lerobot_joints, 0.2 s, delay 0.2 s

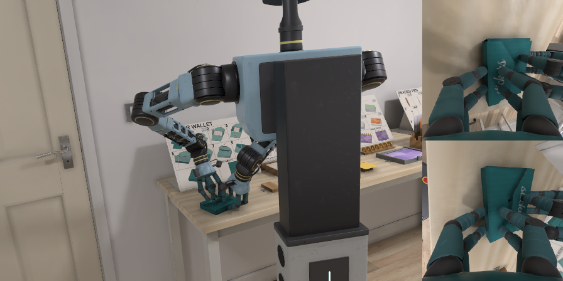R joints 66 -12 -124 89 -150 64 -81, 313 157 824, 43 26 -86, 74 45 51, 19, tips 19 -17 131, 19 18 131, -19 18 131, -19 -18 131. L joints 72 48 -111 89 -77 64 -115, 375 215 832, -34 -21 -91, -78 -48 40, 18, tips 19 18 131, 19 -17 131, -19 -17 131, -19 18 131. Torso joints 794. Base. Camera -906 363 1350, 97 -12 -22, -14 -99 -8
{"right_j1.pos": 66.0, "right_j2.pos": -12.1, "right_j3.pos": -123.9, "right_j4.pos": 89.2, "right_j5.pos": -150.1, "right_j6.pos": 64.2, "right_j7.pos": -81.2, "right_grip.pos": 17, "right_thumb_x.pos": 19.0, "right_thumb_y.pos": -17.4, "right_thumb_z.pos": 131.1, "right_index_x.pos": 18.6, "right_index_y.pos": 17.8, "right_index_z.pos": 130.5, "right_middle_x.pos": -18.6, "right_middle_y.pos": 17.5, "right_middle_z.pos": 131.0, "right_ring_x.pos": -18.6, "right_ring_y.pos": -17.5, "right_ring_z.pos": 131.3, "left_j1.pos": 72.1, "left_j2.pos": 48.2, "left_j3.pos": -110.9, "left_j4.pos": 88.8, "left_j5.pos": -77.4, "left_j6.pos": 63.6, "left_j7.pos": -114.6, "left_grip.pos": 16, "left_thumb_x.pos": 18.6, "left_thumb_y.pos": 17.7, "left_thumb_z.pos": 130.8, "left_index_x.pos": 18.6, "left_index_y.pos": -16.7, "left_index_z.pos": 131.0, "left_middle_x.pos": -18.6, "left_middle_y.pos": -16.7, "left_middle_z.pos": 131.1, "left_ring_x.pos": -18.6, "left_ring_y.pos": 17.9, "left_ring_z.pos": 131.0, "t1.pos": 794.0, "forward.pos": 0.0, "left.pos": 0.0, "turn_left.pos": 0.0}

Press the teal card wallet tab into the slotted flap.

{"right_j1.pos": 65.9, "right_j2.pos": -12.1, "right_j3.pos": -123.9, "right_j4.pos": 89.0, "right_j5.pos": -150.1, "right_j6.pos": 64.0, "right_j7.pos": -81.2, "right_grip.pos": 16, "right_thumb_x.pos": 19.1, "right_thumb_y.pos": -16.5, "right_thumb_z.pos": 130.9, "right_index_x.pos": 18.6, "right_index_y.pos": 17.7, "right_index_z.pos": 130.5, "right_middle_x.pos": -18.6, "right_middle_y.pos": 17.9, "right_middle_z.pos": 131.2, "right_ring_x.pos": -18.6, "right_ring_y.pos": -17.2, "right_ring_z.pos": 131.2, "left_j1.pos": 74.7, "left_j2.pos": 49.6, "left_j3.pos": -114.4, "left_j4.pos": 95.0, "left_j5.pos": -85.0, "left_j6.pos": 59.0, "left_j7.pos": -107.0, "left_grip.pos": 14, "left_thumb_x.pos": 18.6, "left_thumb_y.pos": 17.6, "left_thumb_z.pos": 130.9, "left_index_x.pos": 18.6, "left_index_y.pos": -14.3, "left_index_z.pos": 130.2, "left_middle_x.pos": -18.6, "left_middle_y.pos": -16.2, "left_middle_z.pos": 130.4, "left_ring_x.pos": -18.6, "left_ring_y.pos": 17.9, "left_ring_z.pos": 131.0, "t1.pos": 794.0, "forward.pos": -0.1, "left.pos": 0.0, "turn_left.pos": 0.0}
